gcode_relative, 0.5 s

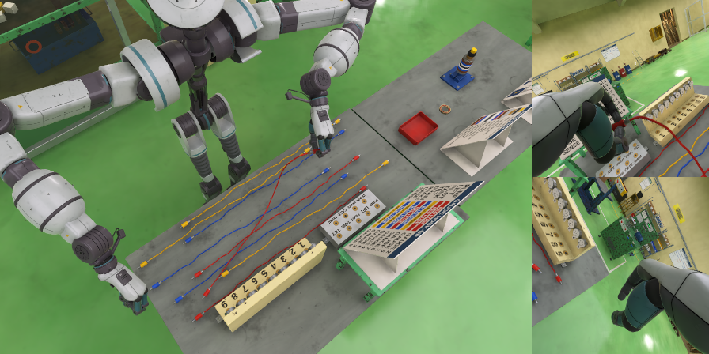R 578 -652 323, 20 -37 -90, 94 34 7, 13, tips 21 34 153, 23 81 155, 9 54 93. L 542 145 382, 30 -25 -92, -89 29 -37, 2, tips 25 -41 133, 27 -72 135, 9 -56 79. Base. Camera 1021 -468 1580, -38 30 -88, 62 78 0

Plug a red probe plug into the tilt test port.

T1 G91 G1 X0.0 Y0.0 Z0.0 A0.0 B0.0 C0.0 S14.0
T2 G91 G1 X-26.7 Y73.2 Z-88.1 A3.7 B5.8 C6.1 S0.0
